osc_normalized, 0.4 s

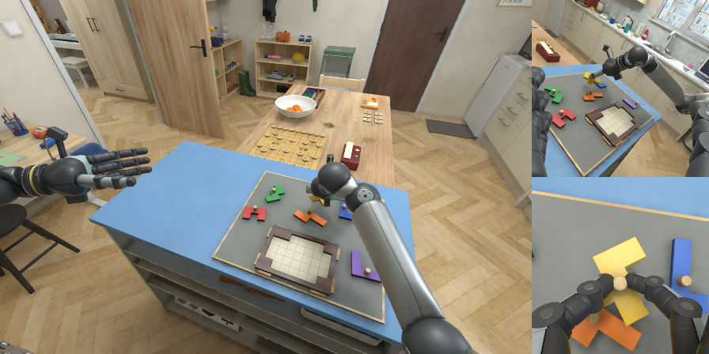R 716 -15 955, 61 4 -79, 13 -99 5, 7, tips 0 -14 144, 23 99 132, 0 11 146, -23 99 132. L 422 383 1195, 52 -85 -7, -78 -51 35, 126, tips 0 76 145, 23 -74 147, 0 -74 147, -23 -74 147. Camera 136 25 1493, 73 20 -65, 26 -96 0

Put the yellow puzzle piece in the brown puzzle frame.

[-0.126, 0.037, 0.001, 0.007, 0.000, 0.452, 1.00, 0.000, 0.000, 0.000, 0.000, 0.000, 0.000, 0.000, 0.000, 0.000, 0.000, 0.000, 0.000, 0.000, 0.000, 0.000, 0.000, 0.000, 0.000, -1.00, 0.000, 0.000, 0.000, 0.000, 0.000, 0.000, 0.000, 0.000, 0.000, 0.000, 0.000, 0.000]
